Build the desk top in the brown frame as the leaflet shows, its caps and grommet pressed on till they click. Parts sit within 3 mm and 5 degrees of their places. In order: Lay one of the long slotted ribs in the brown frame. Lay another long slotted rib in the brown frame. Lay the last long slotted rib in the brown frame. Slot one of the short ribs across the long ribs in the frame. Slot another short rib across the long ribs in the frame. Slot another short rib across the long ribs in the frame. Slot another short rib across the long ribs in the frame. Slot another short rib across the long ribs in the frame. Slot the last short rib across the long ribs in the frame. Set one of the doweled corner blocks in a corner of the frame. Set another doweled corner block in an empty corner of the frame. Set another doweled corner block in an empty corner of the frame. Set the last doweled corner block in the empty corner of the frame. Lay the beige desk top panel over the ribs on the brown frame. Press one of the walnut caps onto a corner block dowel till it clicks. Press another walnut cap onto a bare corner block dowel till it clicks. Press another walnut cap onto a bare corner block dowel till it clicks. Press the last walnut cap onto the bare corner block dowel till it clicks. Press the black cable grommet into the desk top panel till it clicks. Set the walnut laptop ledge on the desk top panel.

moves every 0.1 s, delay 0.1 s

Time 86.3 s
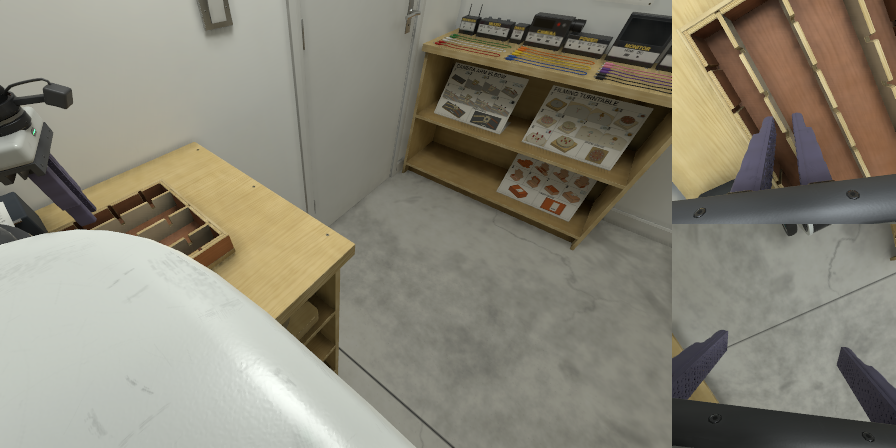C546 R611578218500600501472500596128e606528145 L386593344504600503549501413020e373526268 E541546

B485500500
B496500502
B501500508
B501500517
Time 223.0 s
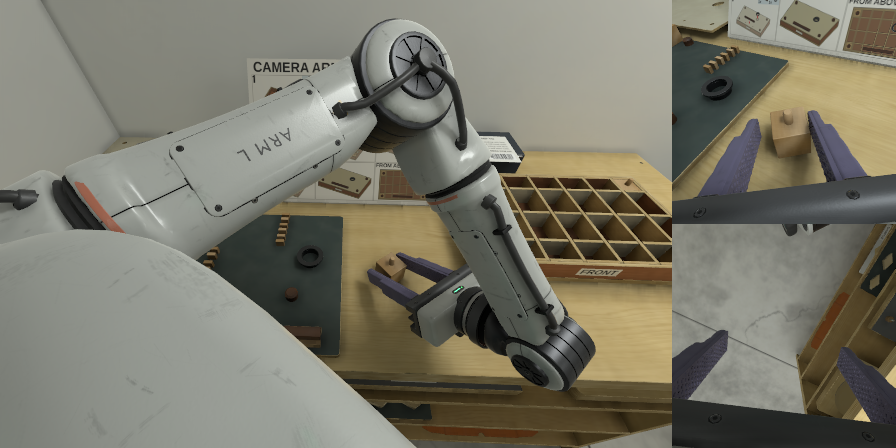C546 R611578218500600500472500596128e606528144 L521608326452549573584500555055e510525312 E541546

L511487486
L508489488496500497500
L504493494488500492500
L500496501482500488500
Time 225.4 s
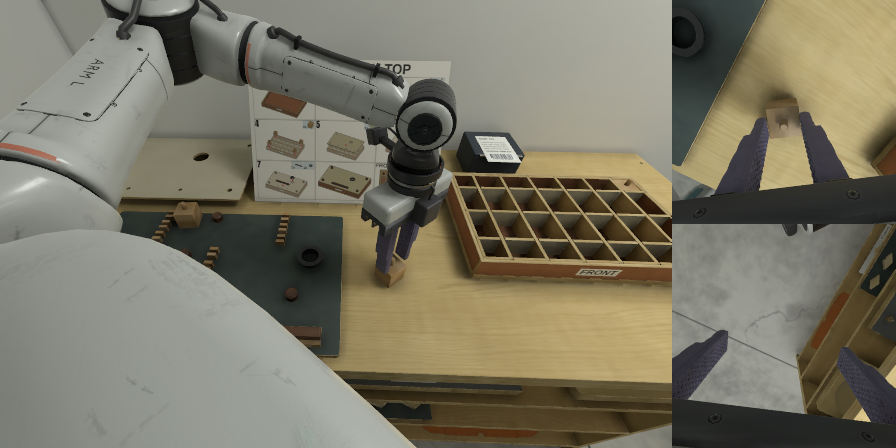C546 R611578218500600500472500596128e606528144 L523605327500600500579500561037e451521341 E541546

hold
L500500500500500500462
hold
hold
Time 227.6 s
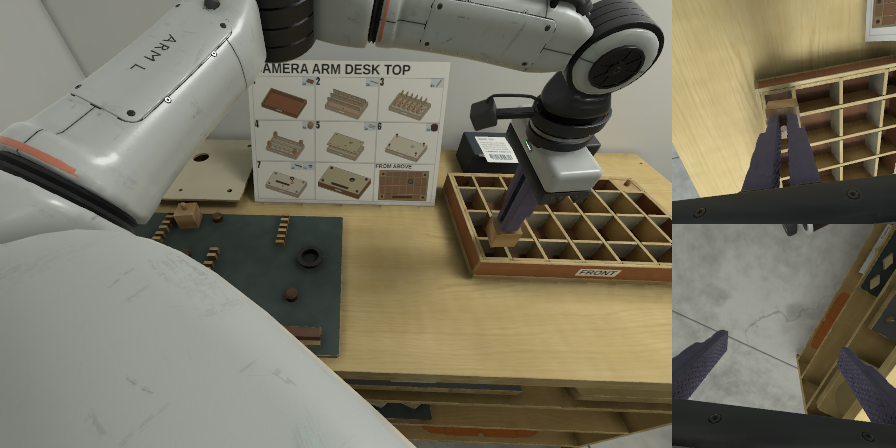C546 R611579218500600500471500596128e606528145 L568587332515598515503485599008e484512330 E541546

hold
hold
hold
L499501499
L499504499
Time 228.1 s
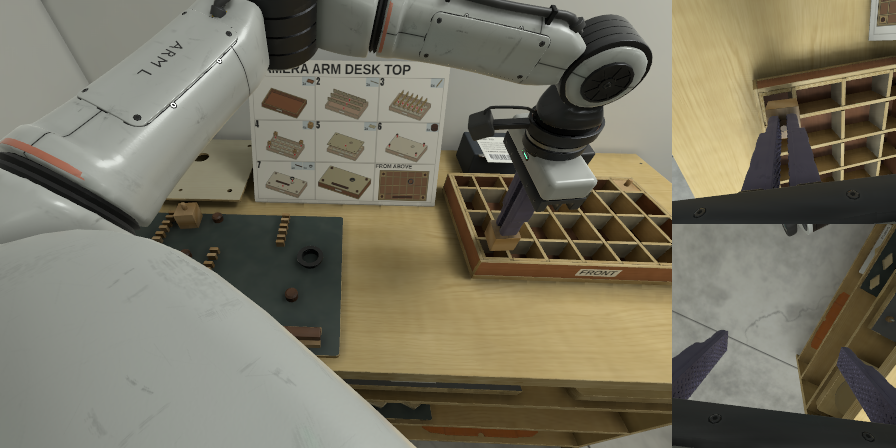C546 R611579218500600500472500596128e606528144 L568589332516598515503485599008e484513330 E541546

L498505499500499500500
L498505499
L499505499
L500505500
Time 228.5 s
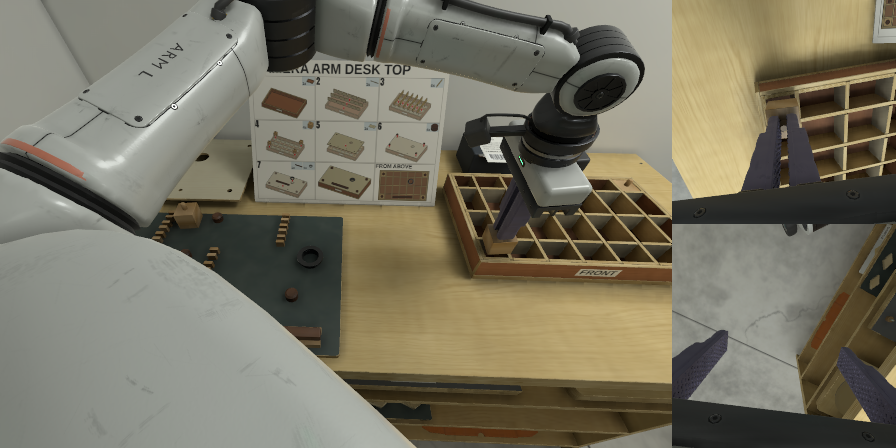C546 R611579218500600500472500596128e606528144 L568591332516598515502485599008e483514331 E541546

L498504499
L496502497
L497500497
L499501499497500504500
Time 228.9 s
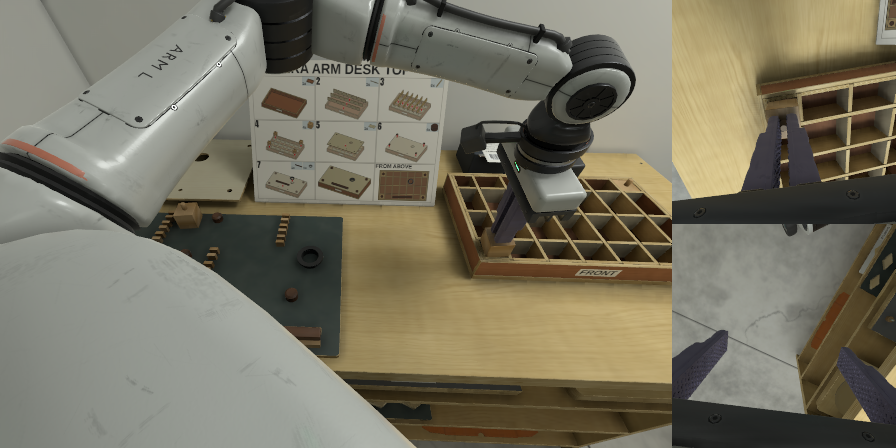C546 R611579218500600500472500596128e606528144 L567592331516597515501484599008e482514331 E541546

L500502500494500507500
L501503500494500507500
L501504500494500506500
L501504500494500506500
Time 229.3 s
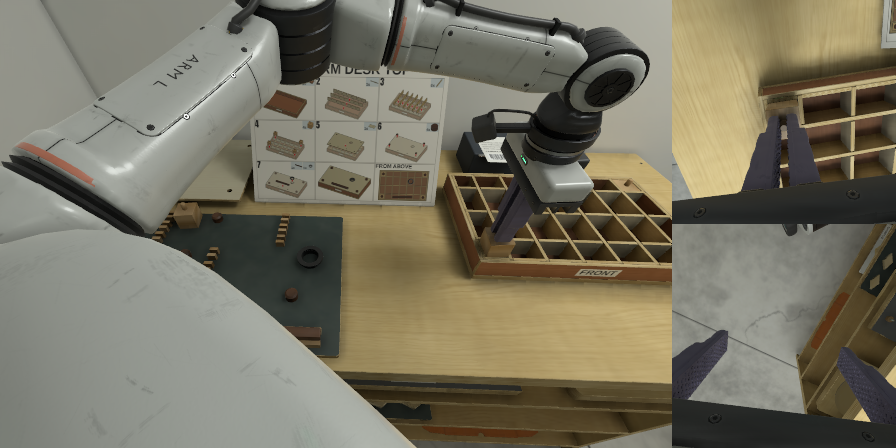C546 R611579218500600500472500596128e606528144 L568593332507599507502493600008e488517329 E541546

L501505500495500505500
L501506499496500504500
L501505499497500503500
L501505499498500502500
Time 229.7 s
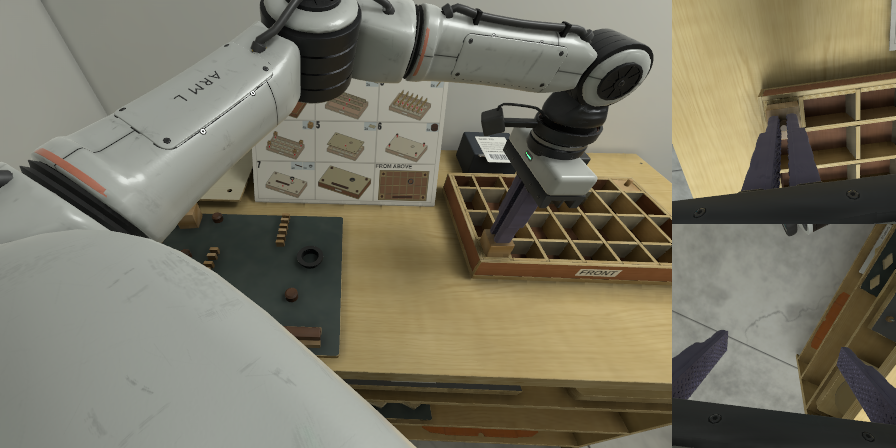C546 R611579218500600500472500596128e606528144 L568594333501600501503498600008e493520327 E541546

L501506499
L501506499499500501500
L501506499
L500506499
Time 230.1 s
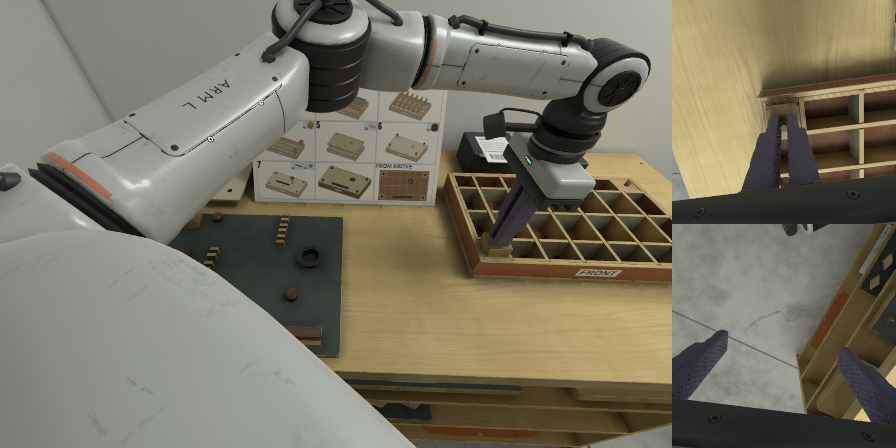C546 R611579218500600500472500596128e606528144 L569597333500600501503499600008e494522326 E541546

L500506499e501499499
L500506499
L500506500
L500506500
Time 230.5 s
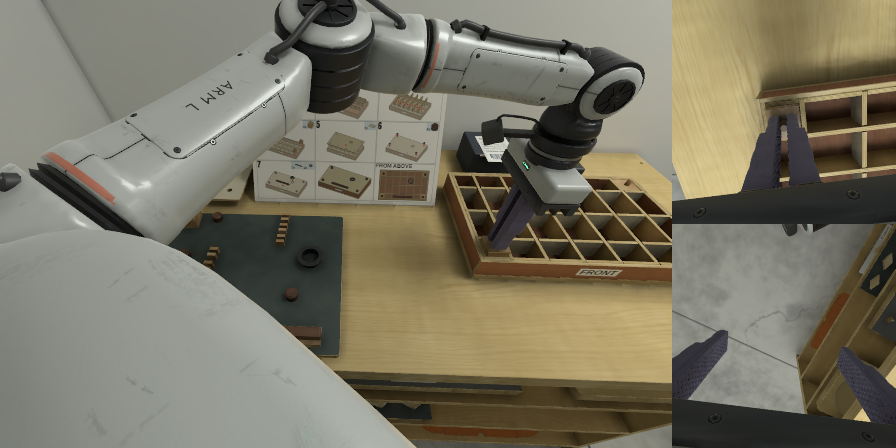C546 R611578218500600500472500596128e606528144 L569599333500600500503500600008e495522326 E541546

L500507500
L500507500
L500507500
L500506500
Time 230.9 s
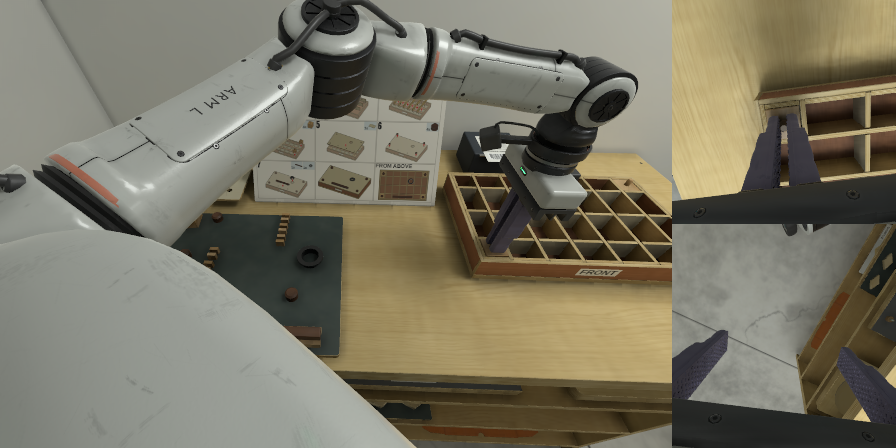C546 R611578218500600500472500596128e606528145 L569602333499600500503500600008e495523326 E541546

hold
hold
L500500500
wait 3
L500500500500500500516
hold
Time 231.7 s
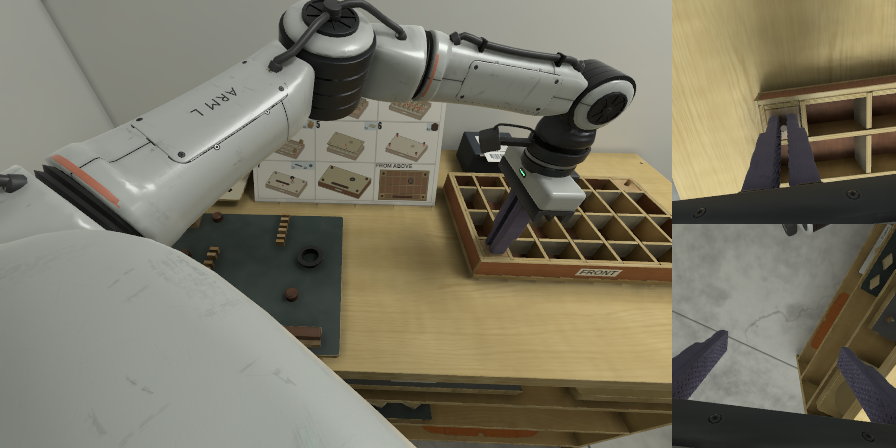C546 R611578218500600500472500596128e606528144 L569602333500600500503500600008e495524326 E541546

hold
hold
hold
hold
L500498500
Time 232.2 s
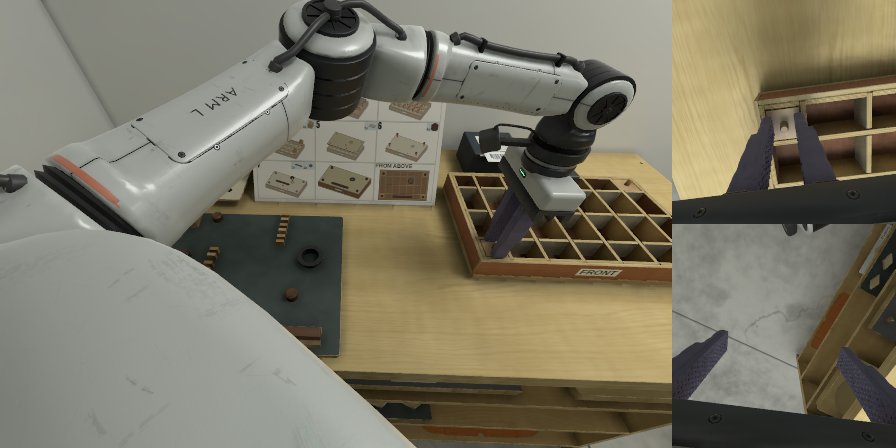C546 R611578218500600500472500596128e606528144 L569602333500600500503500600024e495524326 E541546

L500490500
L494483501500500500513
L476483505
L458488508500499500500
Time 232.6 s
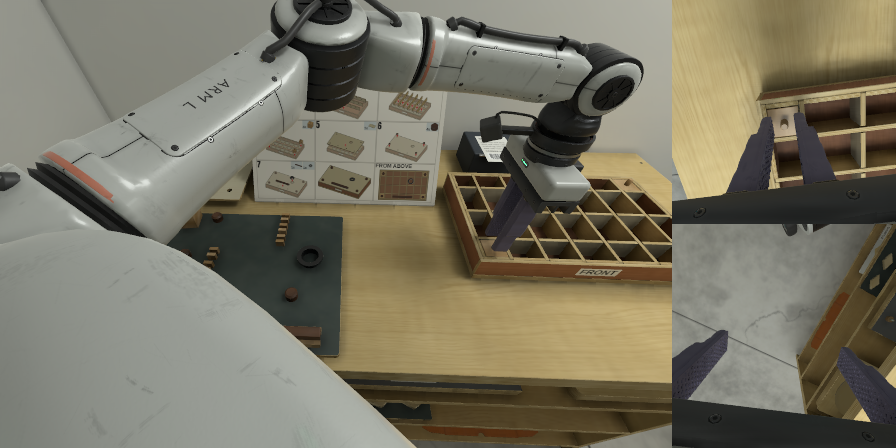C546 R611579218500600500472500596128e606528145 L564596334499600501503499600024e490520329 E541546

L445493511e446487524
L438496512e440489521
L435498512499499500500e437492516
L435498512499498501500
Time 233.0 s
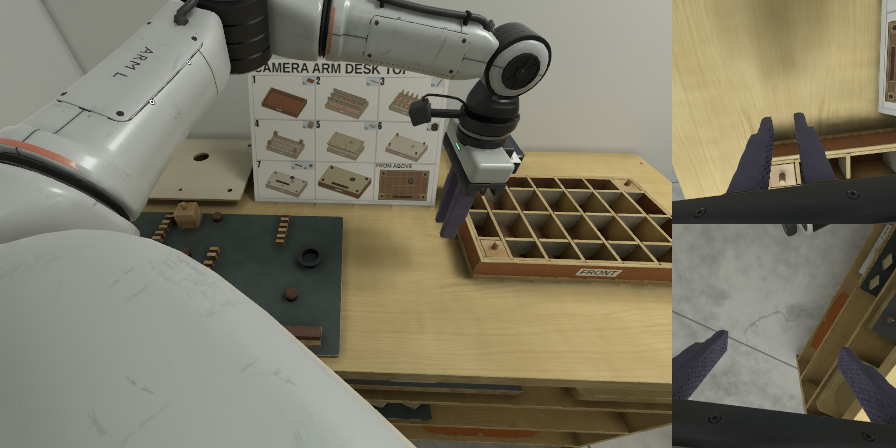C546 R611578218500600500472500596128e606528144 L539594339501600501501499600037e464515338 E541546

L435498512
L435498512500499501500
L435498512e436505495
L434498513500499501500
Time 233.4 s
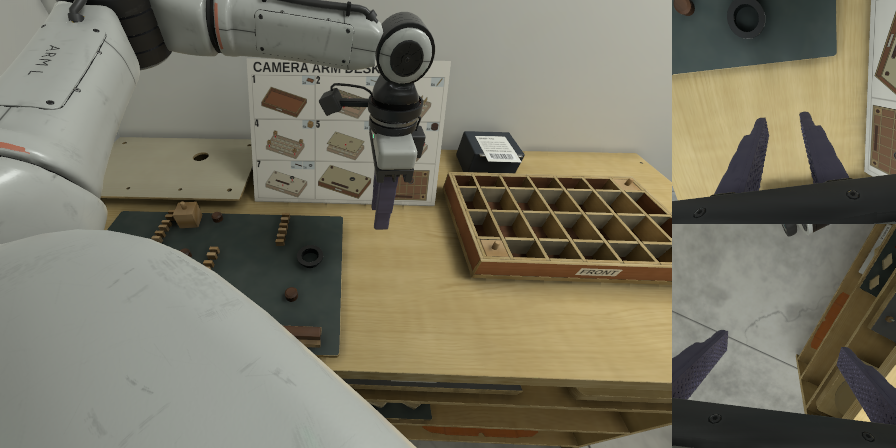C546 R611578218500600500472500596128e606528144 L510592344501600501499499600037e435517338 E541546

L434498513
L435498513499499501500
L435498512
L434498513500499502500
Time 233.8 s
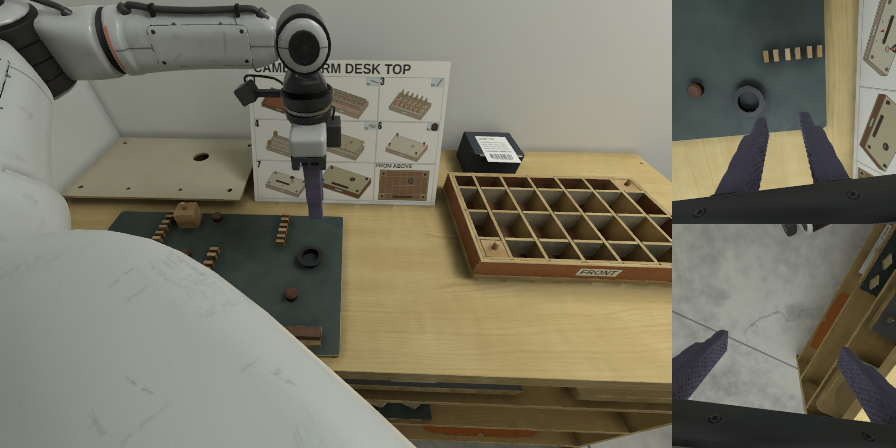C546 R611578218500600500472500596128e606528144 L482591349502600500498500600037e408526330 E541546

L434498513500498502500
L435498513
L435498513500499501500
L434498512e474528468
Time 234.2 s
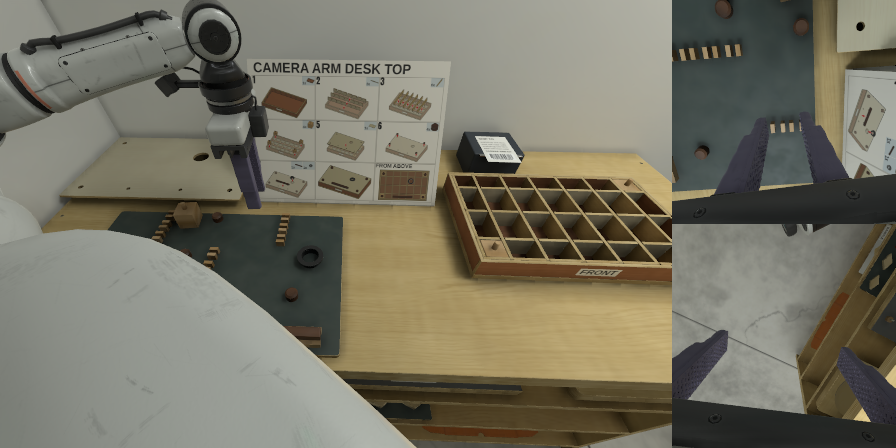C546 R611578218500600500472500596128e606528144 L454590355501600500496500600037e391538315 E541546

L434498512500499502500e480527471
L436499512e484515474
L442501511500499501500e485503475
L453504509e488495480
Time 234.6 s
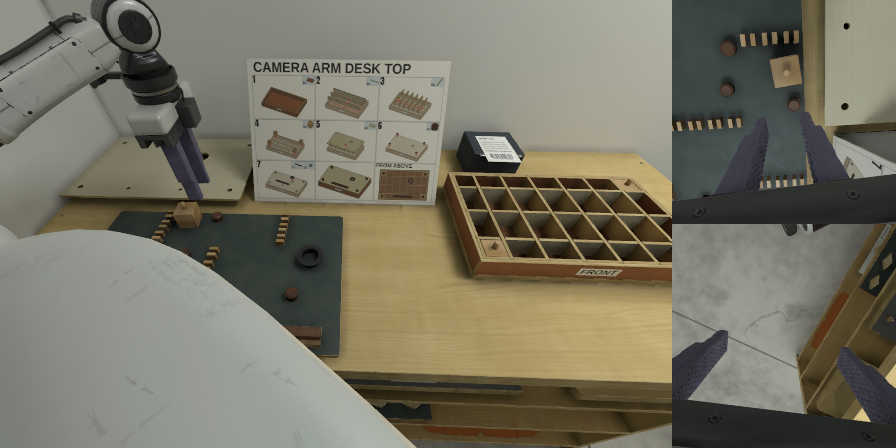C546 R611578218500600500472500596128e606528144 L427590359501600500495500600037e383546303 E541546

L473511506500499501500e492494487
L490515503e496493494
L497510501
hold
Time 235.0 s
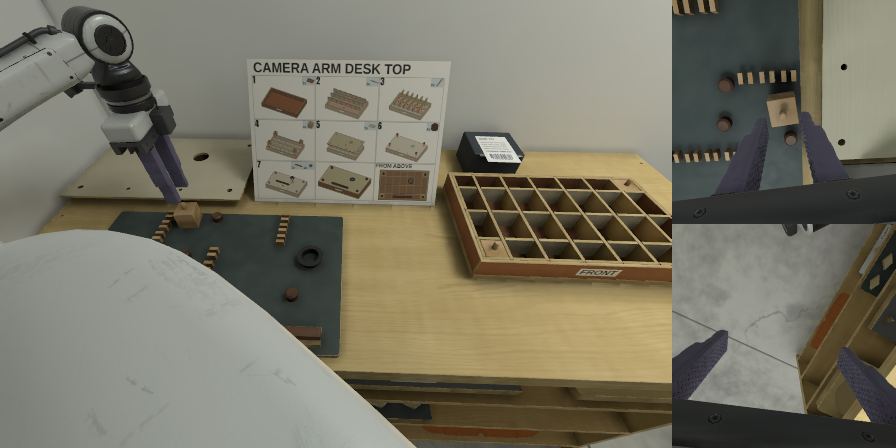C546 R611579218500600500472500596128e606528144 L420595361501600500494500600037e380543299 E541546

hold
hold
L501508500500499501500
L501517499500498501500
L500520499
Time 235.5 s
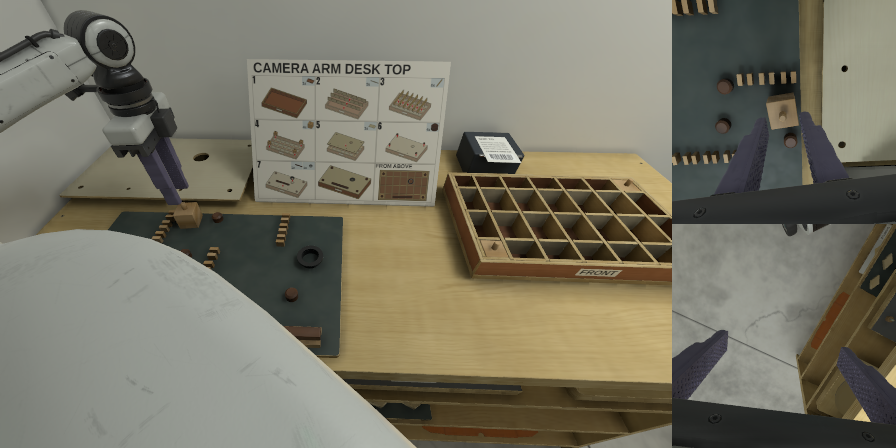C546 R611579218500600500472500596128e606528144 L420597361500600500493500600037e380543299 E541546

L499517500
L500510500
hold
hold
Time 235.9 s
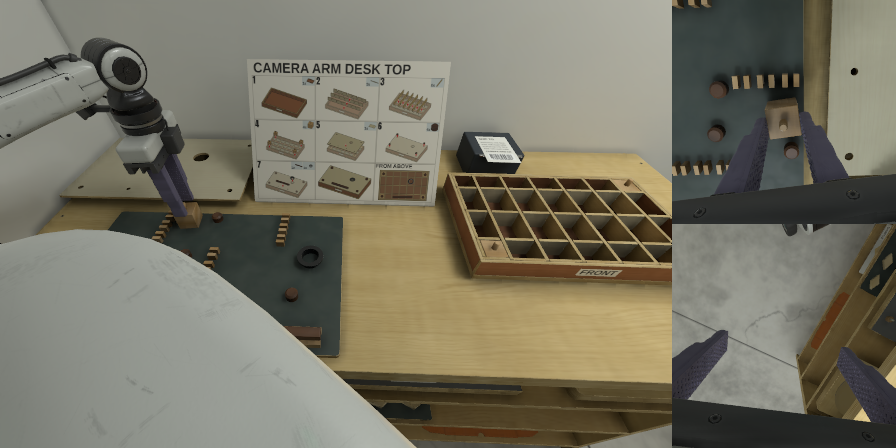C546 R611579218500600500472500596128e606528144 L420603361500600500492500600037e380543298 E541546

L499500500501500500463
hold
L500500500
hold
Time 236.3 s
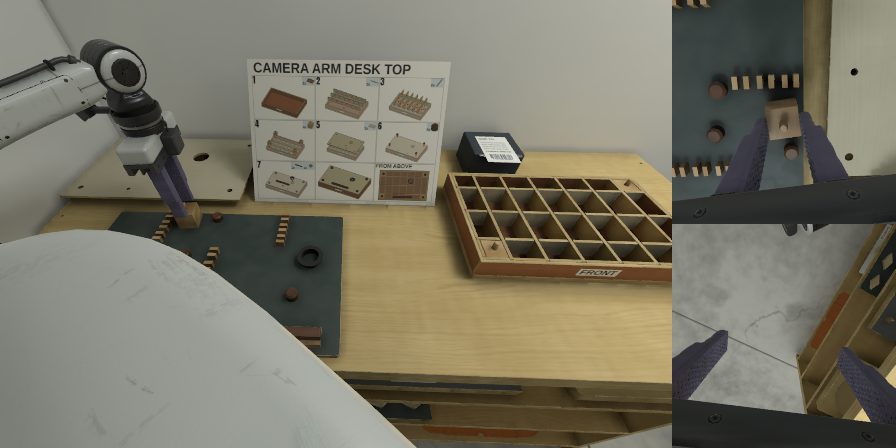C546 R611579218500600500472500596128e606528144 L420603361500600501492499600037e379543297 E541546

hold
hold
hold
hold
L500491500
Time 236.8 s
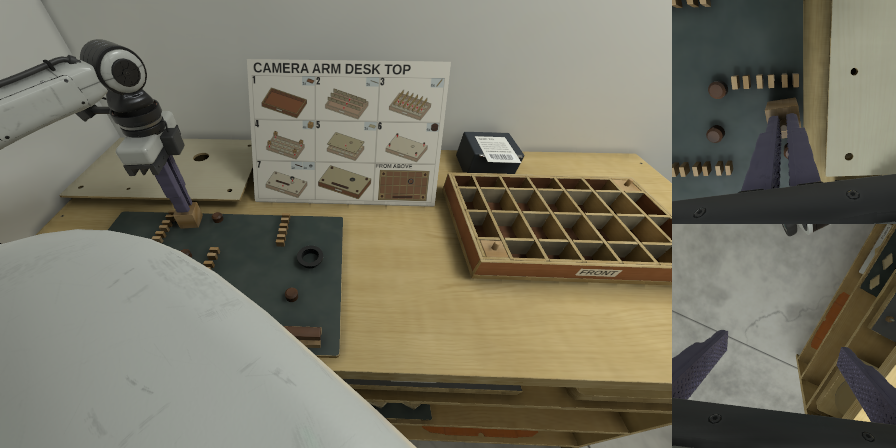C546 R611579218500600500472500596128e606528144 L420603361500600501492499600008e379543297 E541546

L500482500
L500472500
L502466501
L512468506500498500500
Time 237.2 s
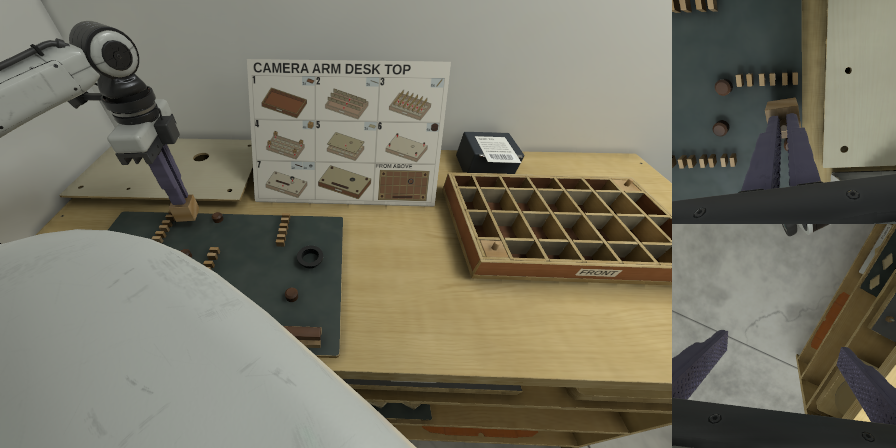C546 R611579218500600500472500596128e606528144 L420594361500600501492499600008e380542299 E541546

L523474512501497500500
L537483518503495499500
L547491522504494498500
L546495521504494498500
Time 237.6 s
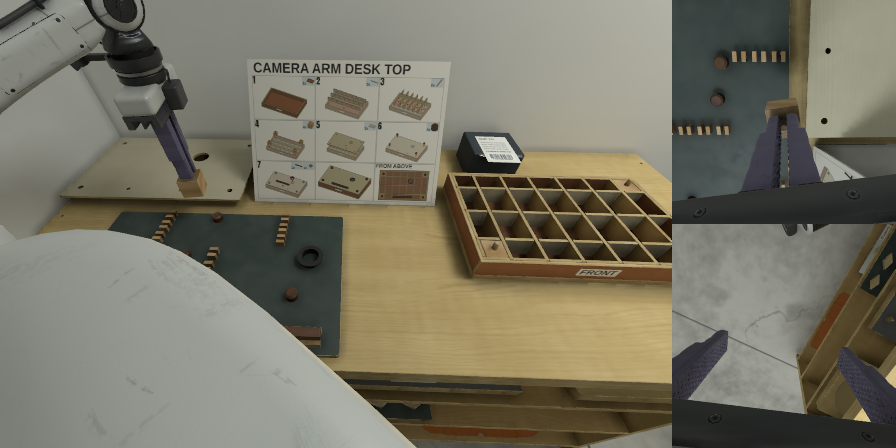C546 R611579218500600500472500596128e606528144 L432584367501600504486496599008e387538311 E541546

L540497517503495498500
L530498512503497498500
L520499508502498499500
L509499503
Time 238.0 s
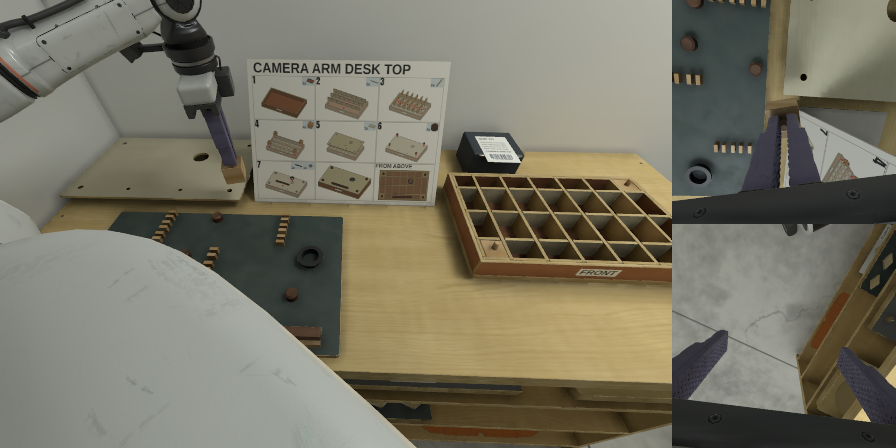C546 R611579218500600500472500596128e606528144 L448583374502600508480493598008e394535319 E541546

hold
L500500500501500499500
hold
hold
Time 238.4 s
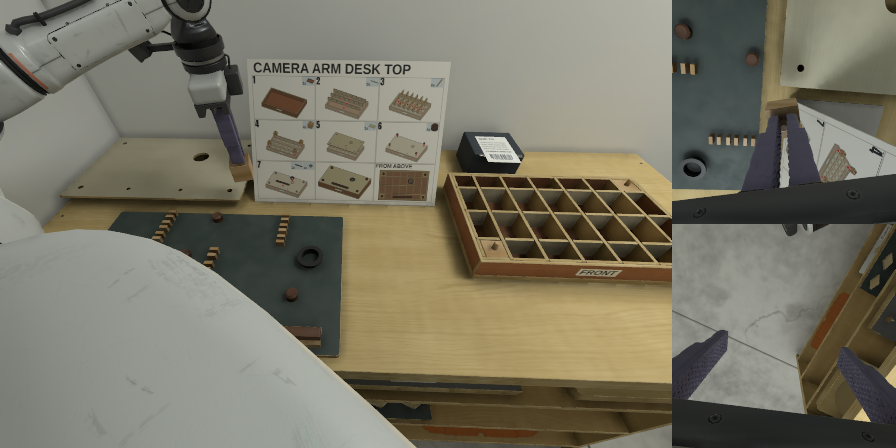C546 R611579218500600500472500596128e606528144 L449583374503600509479492597008e394535319 E541546

B500500499
B500500492
B500500478
L501499500 B500500462
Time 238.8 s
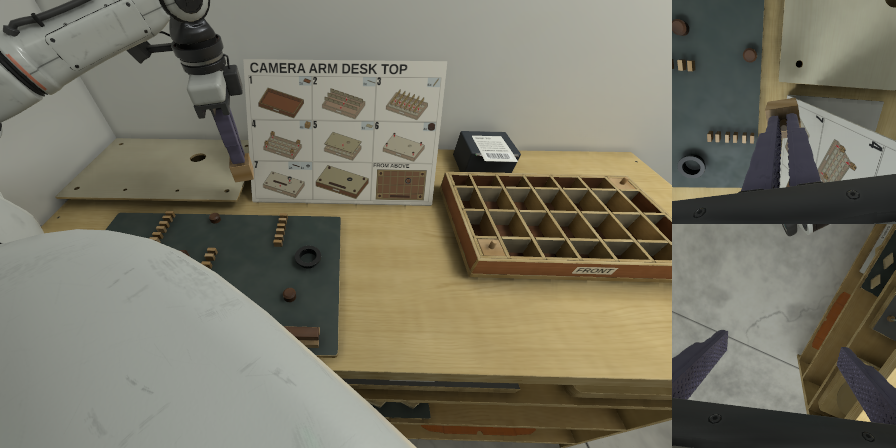C546 R611578218500600500472500596128e606528144 L449583374503600509479492597008e394535319 E541546

R500500499 L502499500 B500500448
R500500499 B500500439
R500500499 L501500500 B500500433
B500500431
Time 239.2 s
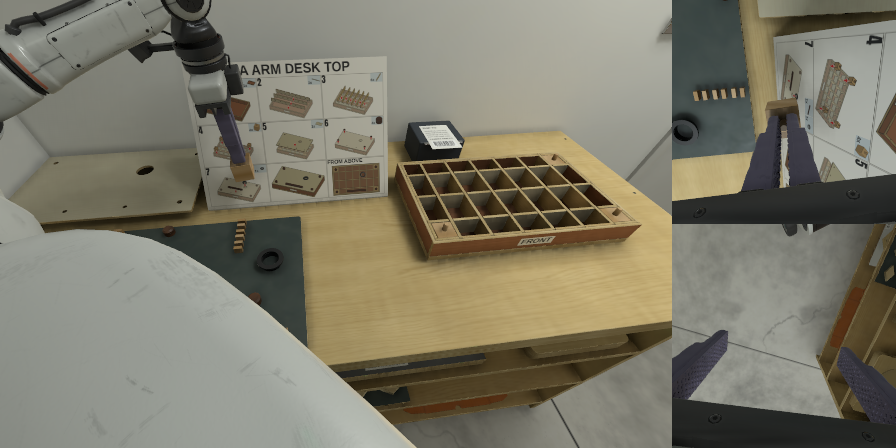C546 R611579217500600500472500596128e606528144 L450583374503600509479492597008e394535319 E541546

B500500433
B500500440
R500500500 B500500450
B500500462
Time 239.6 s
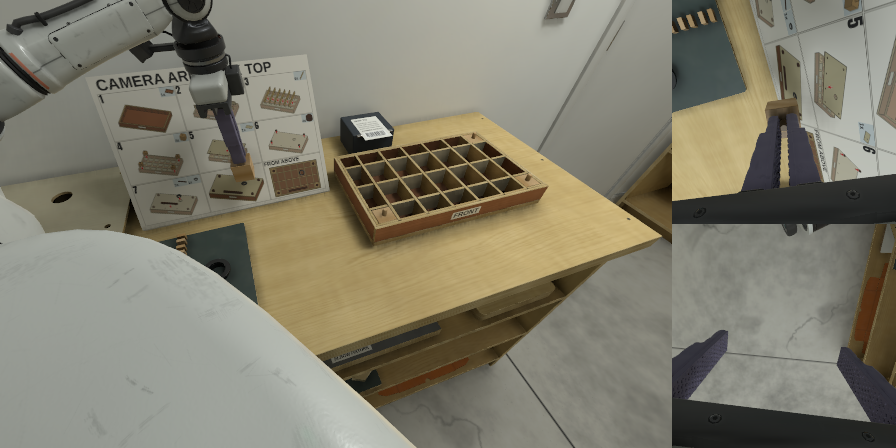C546 R611579217500600501471499596128e605528144 L450583374503600509479492597008e394535319 E541546

L499500500 B500500477
R500500501
L498500500
hold
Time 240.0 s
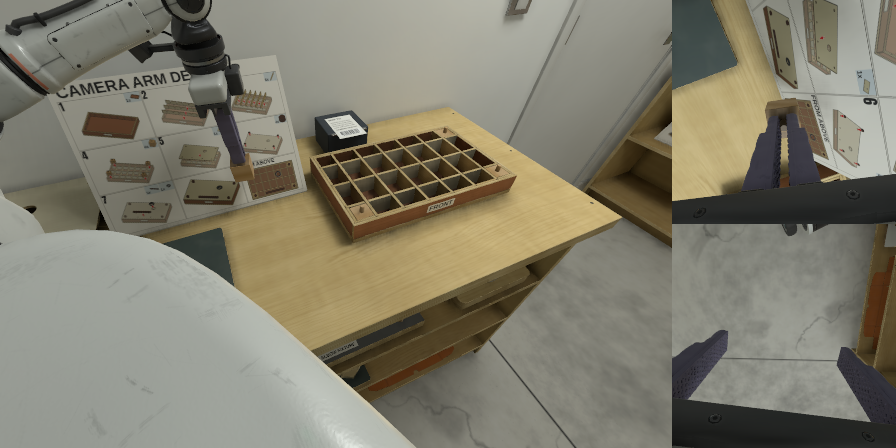C546 R611579218500600500471500596128e606528144 L449583374503600509479492597008e394535319 E541546

hold
hold
L508500504501499500500
L517500509501498499500
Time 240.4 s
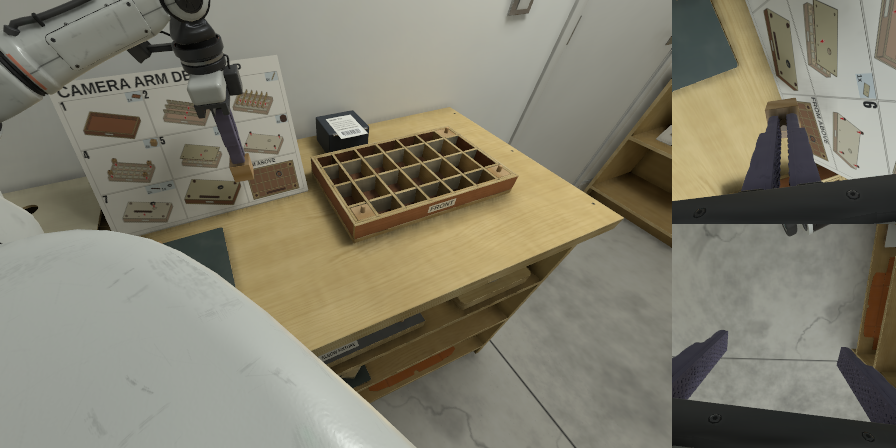C546 R611579218500600500472500596128e606528144 L451583375503599510478491597008e395534320 E541546

L528500515502497499500
L538500520503496498500
L546500524504495498500
L551500527504494497500
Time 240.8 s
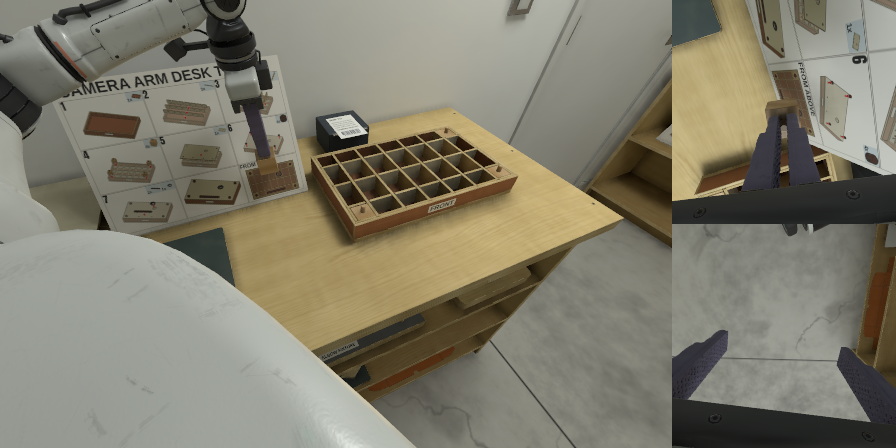C546 R611579218500600500472500596128e606528144 L466583383504599513472489595008e406532329 E541546

L552499530504493497500
L549500531504493497500e543491520
L542503530504495497500
L531505527504496497500
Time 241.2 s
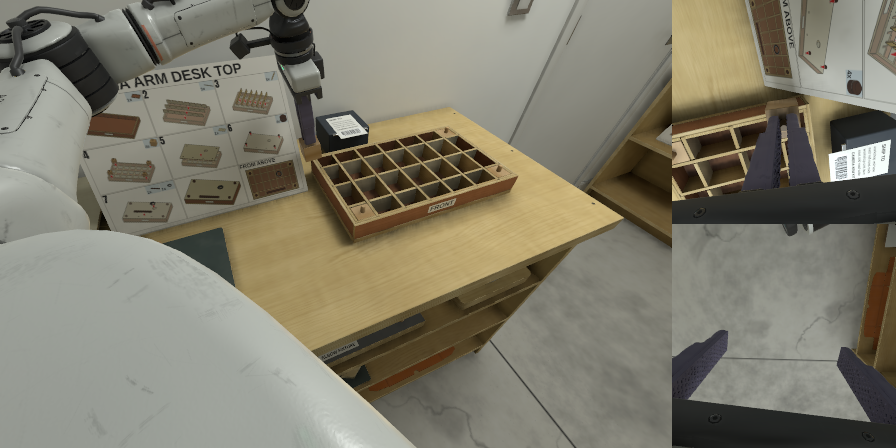C546 R611579218500600500472500596128e606528144 L488583396507598518463485592008e425529338 E541546

L517512517503497498500
L506514507
L500510501
L499503500
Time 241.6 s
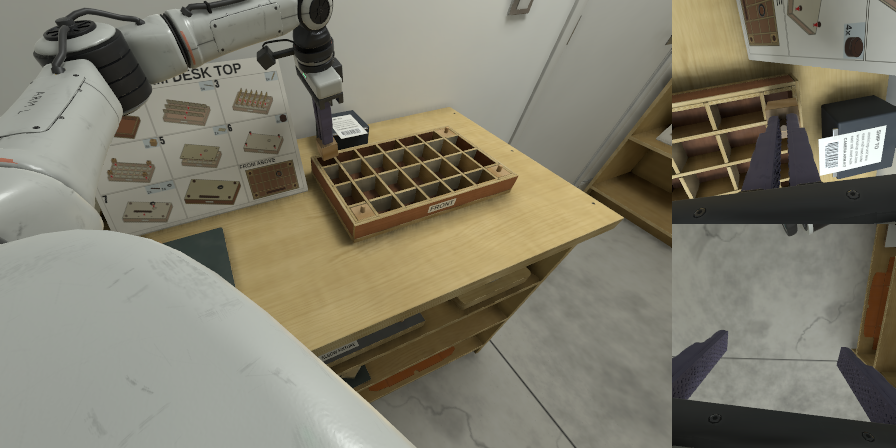C546 R611579218500600500471500596128e606528144 L492588401508597521460484590008e429530339 E541546

hold
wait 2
L499501500
L499503499500500501500
L499505499
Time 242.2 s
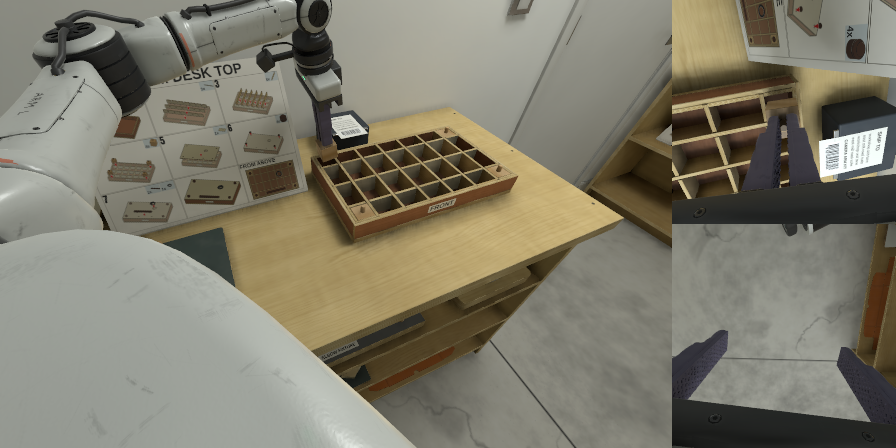C546 R611579218500600500472500596128e606528144 L492589401507597521460484590008e429530339 E541546

L499506499
L499506500
L499504500
L499502497
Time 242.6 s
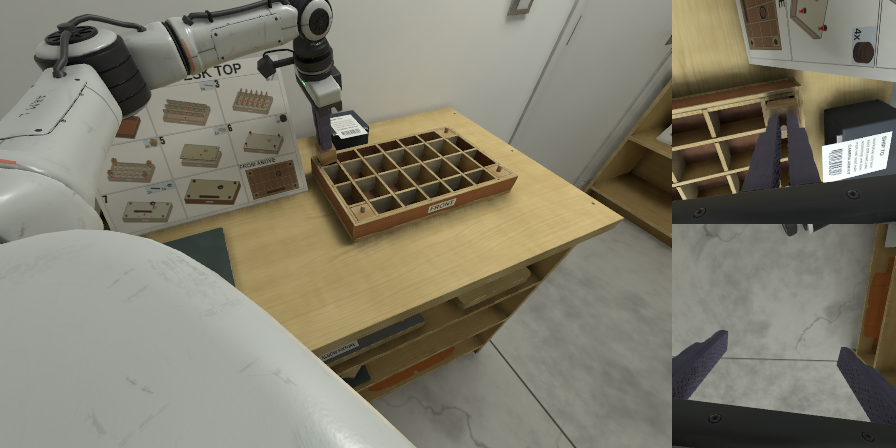C546 R611579218500600500472500596128e606528144 L491591401507598521460483590008e428531339 E541546

L498501495
L498501497497500501500
L499502500493500503500
L501503501492500504500
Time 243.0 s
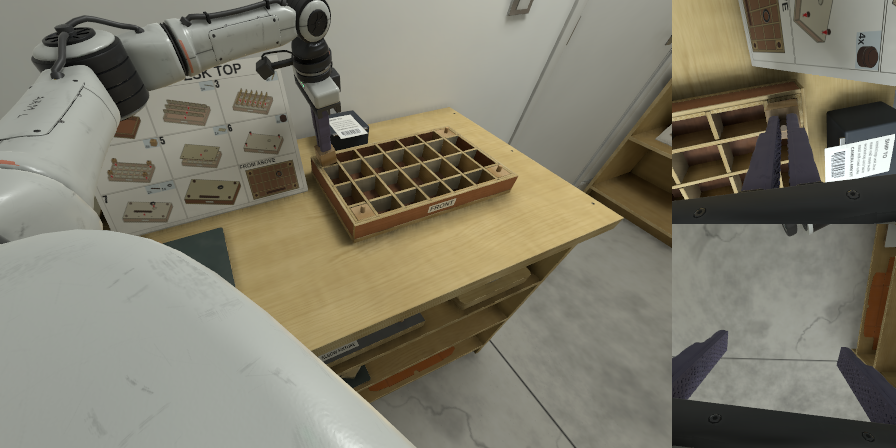C546 R611579218500600500472500596128e606528144 L491592400506598517461487591008e430531340 E541546

L501504501492500504500
L501504501492500503500
L501504501493500503500
L501505501494500503500
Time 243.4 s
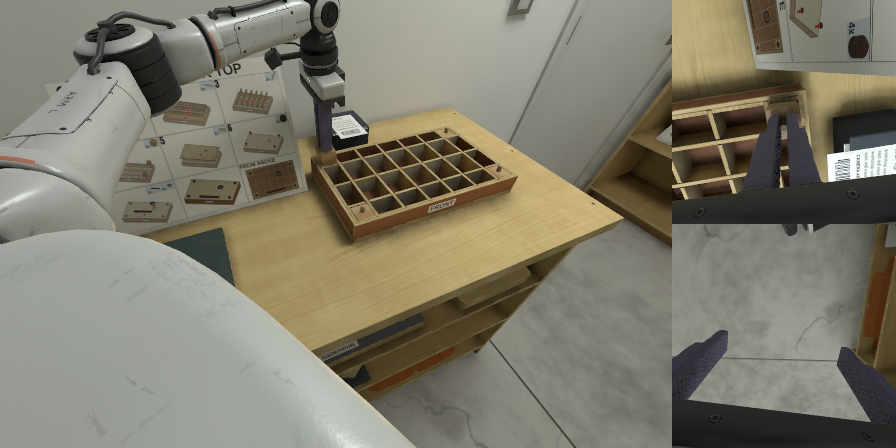C546 R611579218500600500472500596128e606528144 L492593401501600506461495592008e440531342 E541546

L501505501495500502500
L501505501497500501500
L501505501498500501500
L501505500
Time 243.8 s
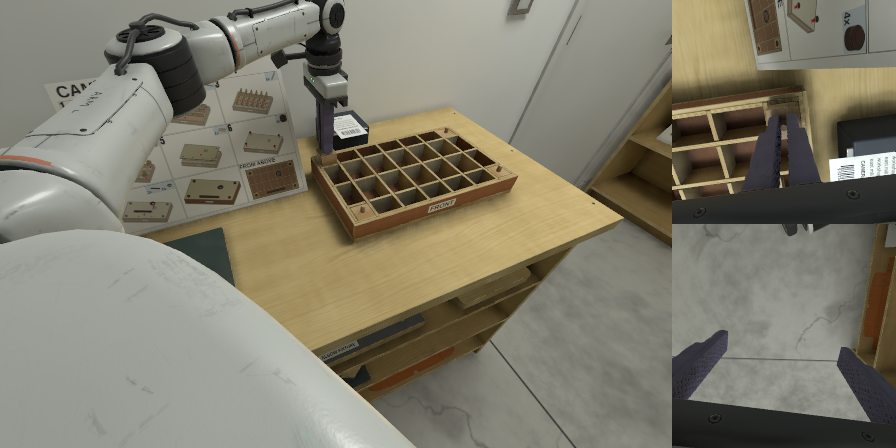C546 R611579218500600500472500596128e606528144 L492595402499600501461499592008e446532342 E541546

L501506500
L500506500
L500505500
L500505501
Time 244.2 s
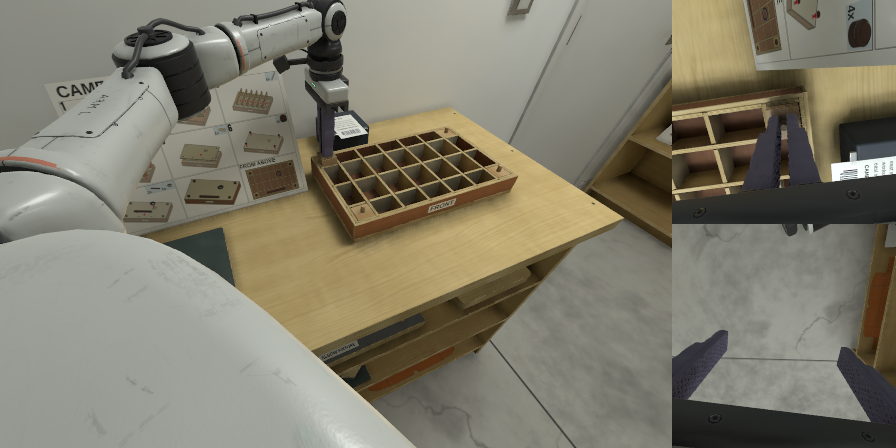C546 R611579218500600500472500596128e606528144 L492598402499600501461499592008e446533342 E541546

L500506501
L500507500
L500507500
L500507501
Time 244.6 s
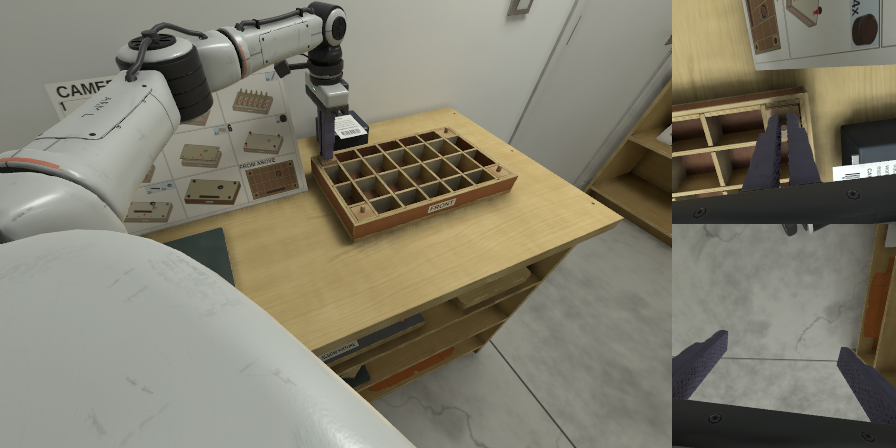C546 R611579218500600500472500596128e606528144 L492600402499600501461499592008e447534342 E541546

L500507501
L500507500
hold
L499503500
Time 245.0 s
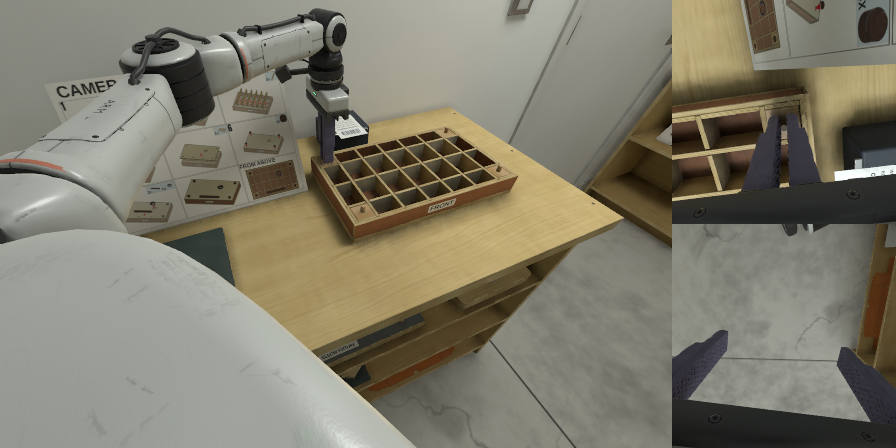C546 R611579218500600500472500596128e606528145 L492602402499600501461499592008e447535342 E541546

hold
hold
L500500500
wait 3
L500500500500500500516
hold
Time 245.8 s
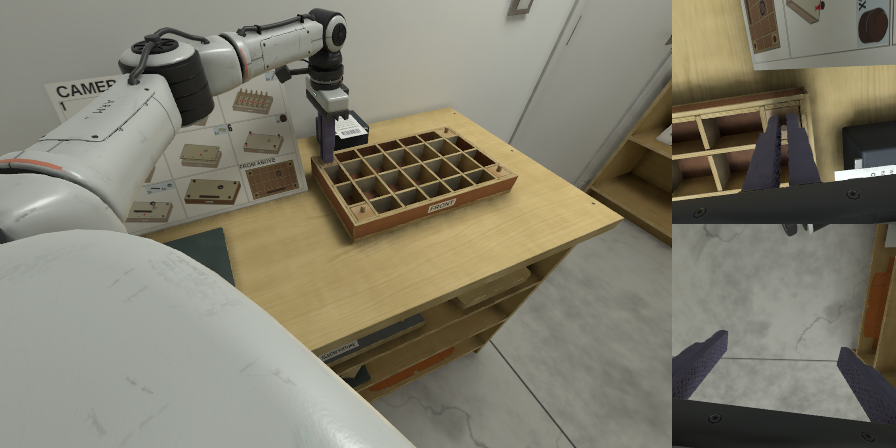C546 R611579218500600500472500596128e606528144 L492602402499600501461499592008e447535342 E541546

hold
hold
hold
hold
L500498500
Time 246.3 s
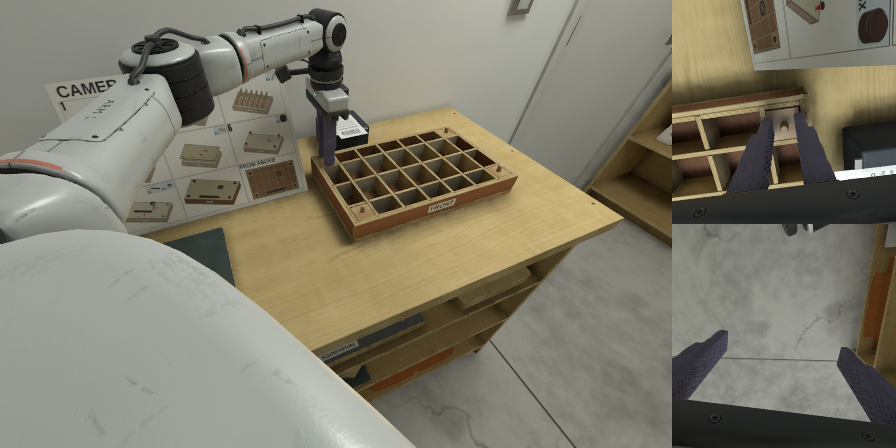C546 R611579218500600500472500596128e606528144 L492602402499600501461499592024e447535342 E541546

L500491500
L497483497500498500476
L489478485501492500500
L480477472502486500500
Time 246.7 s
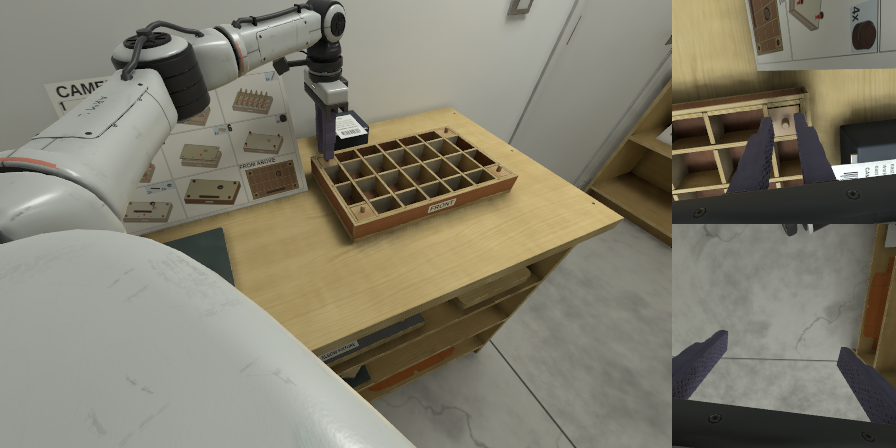C546 R611579218500600500472500596128e606528144 L490595399499600501456498590024e442532342 E541546

L469478463502480500500
L460481459502475499500
L452486466502473499500
L446492475501474499500
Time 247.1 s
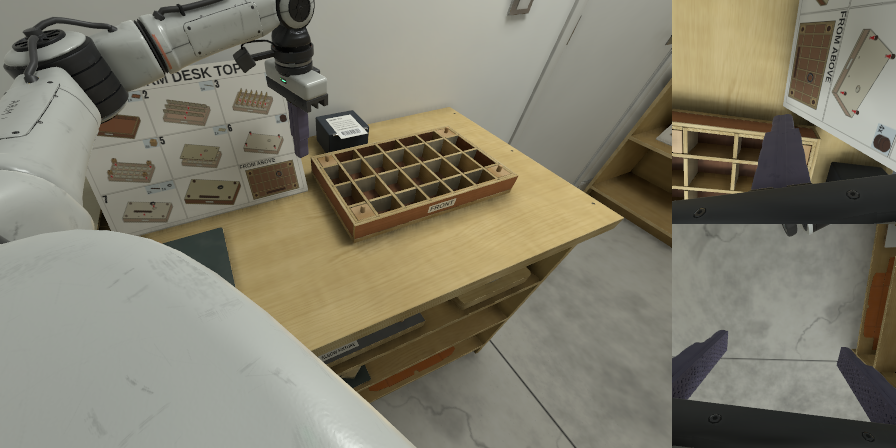C546 R611579218500600500472500596128e606528144 L474587384498600506428495569000e416532335 E541546

L447497483501477499500
L452499489501481499500
L464500494501486499500
L477500496500491500500
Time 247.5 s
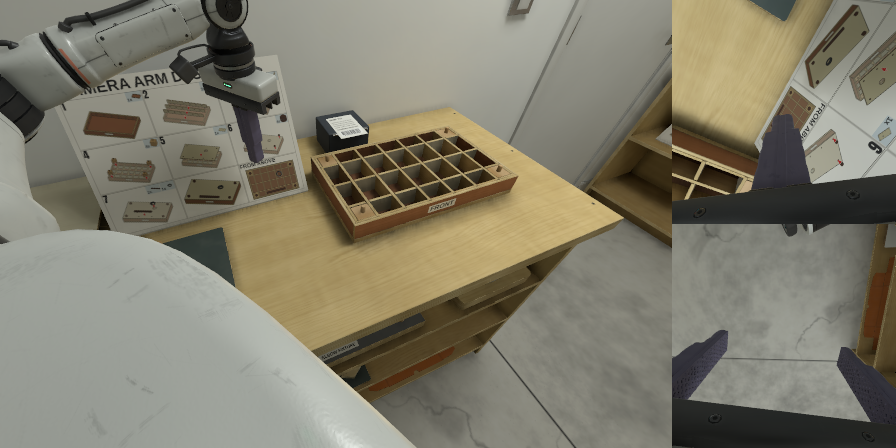C546 R611579218500600500472500596128e606528144 L454586378499600509411495546000e399534324 E541546

L490500498
L497500500500499500500
L500500500500499500500
hold
